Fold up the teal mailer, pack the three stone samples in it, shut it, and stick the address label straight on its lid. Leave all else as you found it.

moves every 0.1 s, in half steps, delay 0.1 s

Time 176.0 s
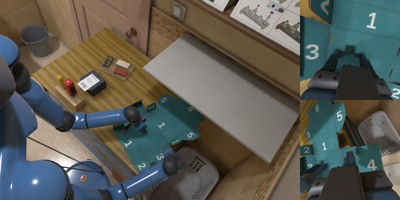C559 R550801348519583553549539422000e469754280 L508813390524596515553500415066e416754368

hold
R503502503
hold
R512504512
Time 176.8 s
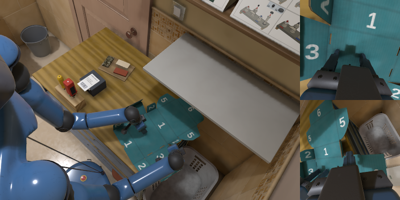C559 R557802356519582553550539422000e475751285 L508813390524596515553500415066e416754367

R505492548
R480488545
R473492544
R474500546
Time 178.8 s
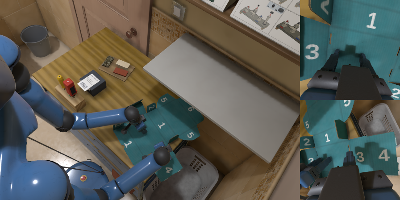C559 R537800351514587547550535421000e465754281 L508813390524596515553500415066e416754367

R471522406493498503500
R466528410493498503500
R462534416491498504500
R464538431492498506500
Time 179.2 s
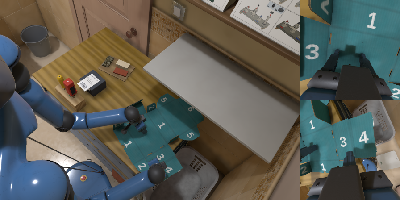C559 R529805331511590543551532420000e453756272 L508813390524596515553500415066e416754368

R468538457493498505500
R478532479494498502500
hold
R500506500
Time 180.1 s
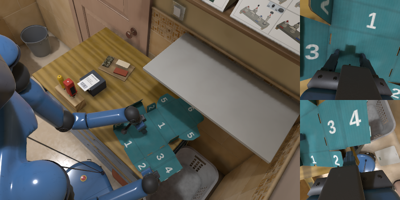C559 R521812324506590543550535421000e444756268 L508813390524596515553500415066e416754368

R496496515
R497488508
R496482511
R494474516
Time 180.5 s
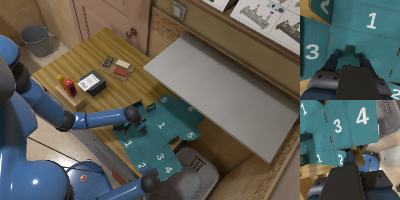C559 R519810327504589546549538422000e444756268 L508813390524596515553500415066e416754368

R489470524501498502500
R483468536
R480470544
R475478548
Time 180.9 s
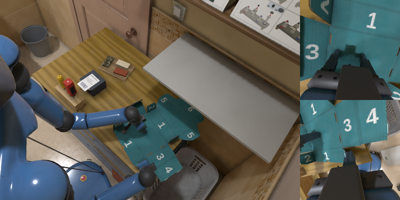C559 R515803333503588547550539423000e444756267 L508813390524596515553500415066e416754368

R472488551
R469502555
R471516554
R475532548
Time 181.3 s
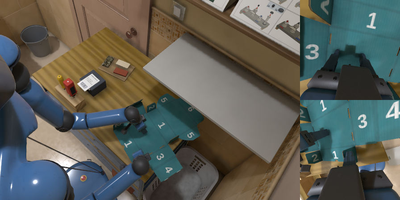C559 R508801344504588546550539422000e445756267 L508813390524596515553500415066e416754368

R479542542
R485540530
R491534519
R498524510
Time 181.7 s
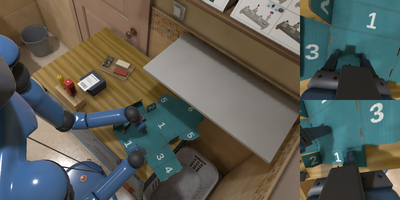C559 R503809352503588547550539423000e446756267 L508813390524596515553500415066e416754368

R504510509498500501500
R525474524493500499500
R551444537489500496500
R576448520487500495500
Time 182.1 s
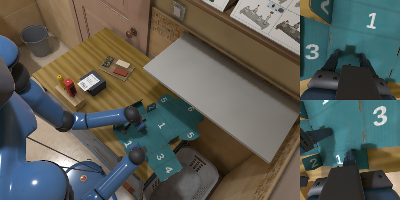C559 R506807355504590544550536421000e449756270 L508813390524596515553500415066e416754368

R595466488485500496500
R602482465484500494500
R601492452486500493500
R592502441487500495500
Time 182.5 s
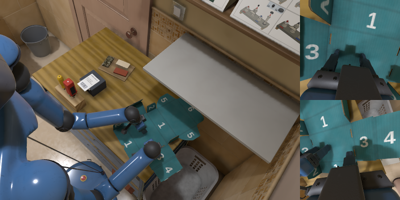C559 R526800351508594534552525418000e460755280 L508813390524596515553500415066e416754367

R583514430484500494500
R573524421484500494500
R568528414486500493500
R565530413486500493500
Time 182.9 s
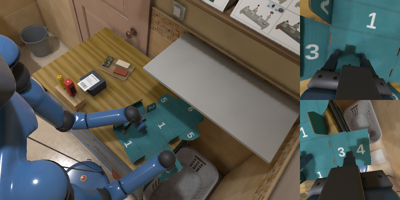C559 R543803335512596524553514416000e467754281 L508813390524596515553500415066e416754367

R560532418484500494500
R543538442484500494500
R525542467487498495500
R512534488490500498500
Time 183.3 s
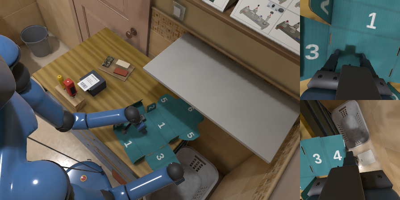C559 R554810319517598514554503416000e471753280 L508813390524596515553500415066e416754368

R504522498
R502512504499500498500
hold
hold
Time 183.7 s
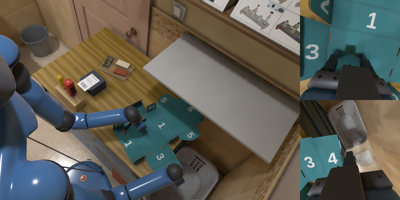C559 R554814318518598511554500416000e471753280 L508813390524596515553500415066e416754367

hold
R493504518
R484504533
R489502524
hold
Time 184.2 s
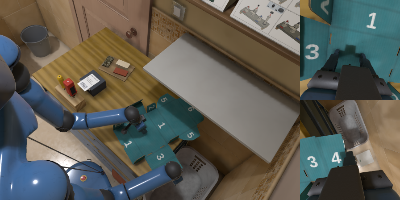C559 R552814322518598511554500416000e470753281 L508813390524596515553500415066e416754367

R499498507
R499494507
R499490507
R498486510501500502500
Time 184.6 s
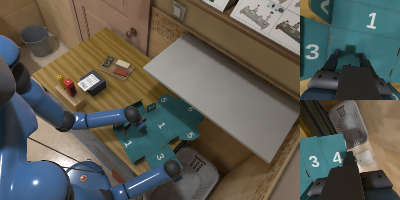C559 R552813322519598511554499416000e470753281 L508813390524596515553500415066e416754367

R496482511497500499500
R497478512491500495500
R494472516485500491500
R492468521480500489500
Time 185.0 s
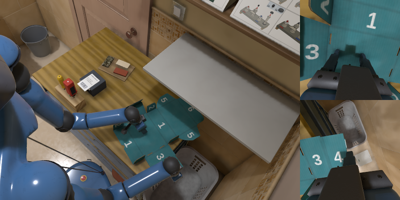C559 R552809323521597507554494416000e469753281 L508813390524596515553500415066e416754368

R486468528479500487500
R482466534479500487500
R479470542483500492500
R473476549489500494500
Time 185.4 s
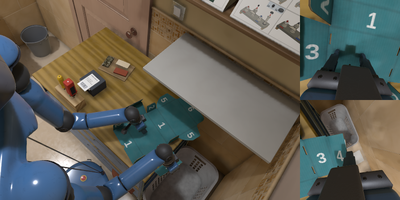C559 R549800327532594491552475418000e468753284 L508813390524596515553500415066e416754368

R469488555495500498500
R468500557501500502500
R466516558513500510500
R467528560527500517500
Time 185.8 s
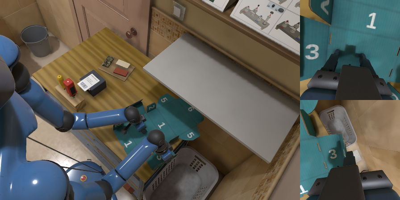C559 R542796337534593485551469420000e468752289 L508813390524596515553500415066e416754368

R471546554531500522500
R480554539531500522500
R507528495531500522500
R536498452533500521500
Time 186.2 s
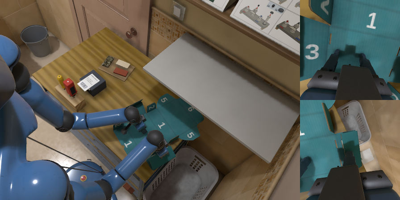C559 R535804348521598506554493416000e467753289 L508813390524596515553500415066e416754368

R550502433530500520500
R546524435524500516500
R527542462515500509500
R508548492
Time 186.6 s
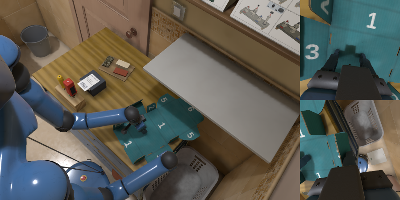C559 R543806336507596528553520417000e470753281 L508813390524596515553500415066e416754368

R498534510
R494514518
R496502515
R498496510
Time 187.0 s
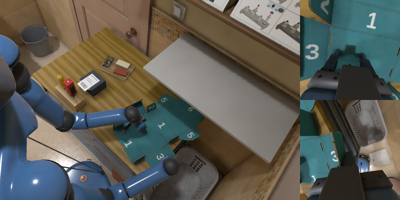C559 R543813336506595530552522418000e470753281 L508813390524596515553500415066e416754367

R499490509497500499500
R498482510
R495470513497500497500
R491460519494500496500
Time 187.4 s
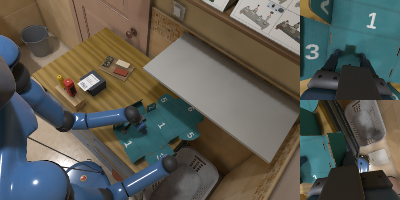C559 R543810337507596528552520417000e469753281 L508813390524596515553500415066e416754368

R485454530
R479452542
R471456554
R464466563
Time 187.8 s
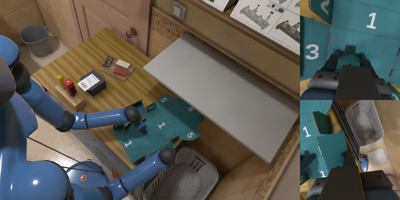C559 R539800342509596525553516417000e469753283 L508813390524596515553500415066e416754367

R461484567
R462490564
R473460549497500499500
R480426528495500498500
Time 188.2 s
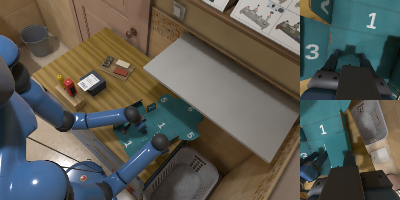C559 R531794355509596525553517417000e468753287 L508813390524596515553500415066e416754368

R459438496494500496500
R432476468494500496500
R422504451494500496500
R424514445494500496500
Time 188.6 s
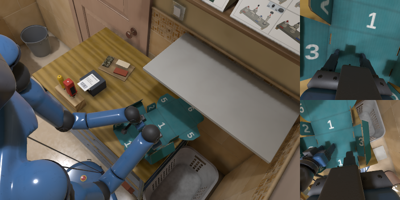C559 R521782354512597521553512416000e464754287 L508813390524596515553500415066e416754368

R427520442494500496500
R432526442494500496500
R440540445494500496500
R454554452494500496500
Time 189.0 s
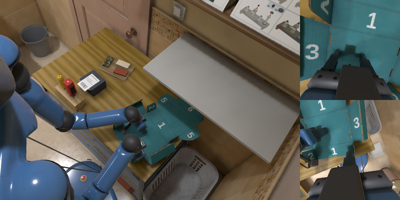C559 R504786341516597517554506416000e450756271 L508813390524596515553500415066e416754367

R474556465494500496500
R492548482496500495500
R499528494497500497500
R503510501
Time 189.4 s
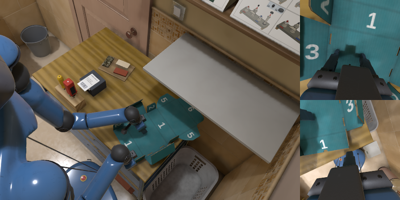C559 R497797333520597514554501416000e443755260 L508813390524596515553500415066e416754368

hold
hold
R509508507
R515516511
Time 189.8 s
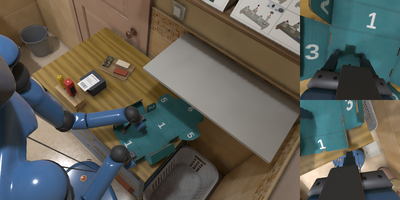C559 R497798333521597513554500416000e443755259 L508813390524596515553500415066e416754367

R517516510
R515512509
R513504510503500497500
R516494513506500493500
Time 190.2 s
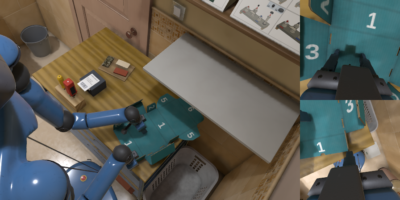C559 R499800334520597513554500416000e444756262 L508813390524596515553500415066e416754367

R525490518506500489500
R535486520509500485500
R542486528512500482500
R549488533512500482500
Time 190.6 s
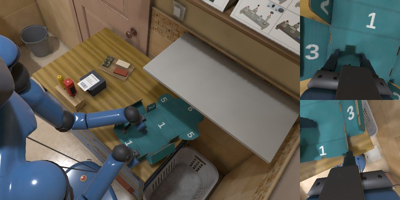C559 R503798337528594518554500416000e443756261 L509813390524596515554500416066e416754367

R556492539503500497500
R560498544491500515500
R561508546484500524500
R558520543482500525500
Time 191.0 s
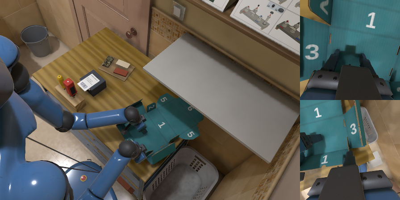C559 R513794344530593520554500416000e450756270 L509813390525596516554500416066e416754368

R553532536485500522500
R541532526488500518500
R511498506494500507500
R489458496502500495500
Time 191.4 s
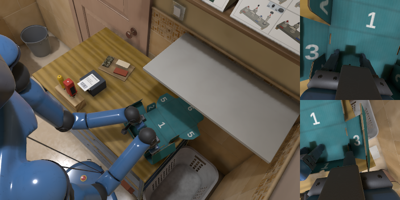C559 R524797352515598510554500416000e464753287 L509813390524596515554500416066e416754367

R514448512507500491500
R550464535507500491500
R573486549505500491500
R584500553505500491500
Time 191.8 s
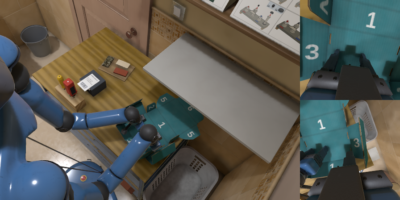C559 R527788354520597513554500416000e466753289 L509813390524596516554500416066e416754368

R586506552507500491500
R583508551506500489500
R582514550506500489500
R584520549507500491500
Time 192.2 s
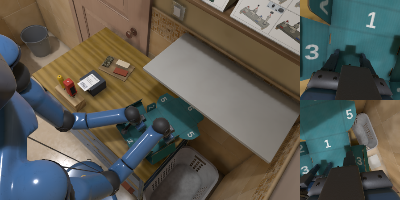C559 R545788366527595517554500416000e476748299 L509813390524596515554500416066e416754367

R585526546507500491500
R576530541508500488500
R544534522508500488500
R511536504507500491500
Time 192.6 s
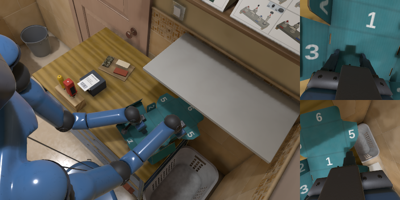C559 R562793375534591521554500416000e486740307 L509813390524596515554500416066e416754367

R492530492
R488520492
R489508494
R485504491
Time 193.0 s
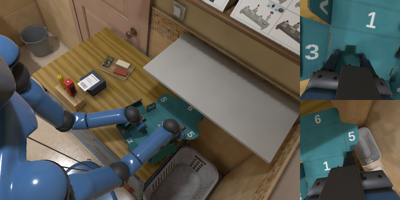C559 R563798375539589525554500416000e484742305 L509813390524596515554500416066e416754368

R479498487
R473494483
R465492478
R456494473
